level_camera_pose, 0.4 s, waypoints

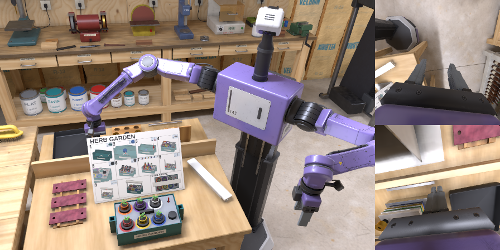R -403 1027 1218, 4 99 -11, -97 0 -26, 3. L 410 839 677, 0 100 0, -10 0 -100, 54. Base. Camera 1152, 2 59 81, 100 -4 0
R399757554504599489403500474003 L603710419500600500490500400054 B500500500

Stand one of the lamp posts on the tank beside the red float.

R398770554503599489403500475006
